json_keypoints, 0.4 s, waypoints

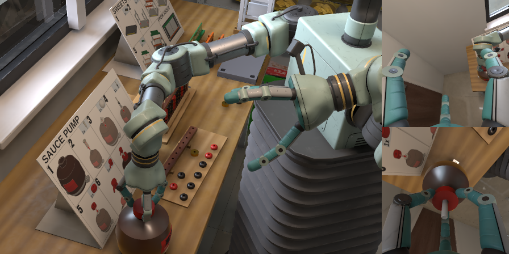R 536 61 161, 2 1 -100, -82 58 -1, 46, tips 0 -31 146, 27 16 145, -27 15 146. L 414 255 556, 90 -25 -37, -29 -95 -7, 142, tips 0 82 147, 71 -41 147, -71 -41 147. Base. Camera 727 861 1079, -27 -73 -63, -95 30 6
{"right": {"points": [533.7, 59.2, 280.5, 562.7, 41.4, 160.8, 508.6, 79.7, 160.3], "thumb": [0.0, -31.0, 145.7], "index": [27.2, 15.6, 145.4], "middle": [-27.1, 15.3, 145.7]}, "left": {"points": [306.4, 285.1, 600.4, 390.1, 177.9, 550.7, 437.7, 332.5, 561.5], "thumb": [0.0, 82.0, 146.6], "index": [71.1, -41.1, 146.5], "middle": [-71.1, -41.0, 146.5]}, "base": [0.0, 0.0, 0.000]}

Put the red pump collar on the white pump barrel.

{"right": {"points": [533.4, 58.5, 278.8, 533.2, 34.6, 158.5, 536.3, 85.7, 159.2], "thumb": [0.0, -19.0, 141.6], "index": [9.9, 7.7, 138.9], "middle": [-12.7, 8.5, 140.6]}, "left": {"points": [306.4, 284.9, 600.5, 390.1, 177.7, 550.6, 437.6, 332.3, 561.6]}, "base": [0.0, 0.1, 0.000]}
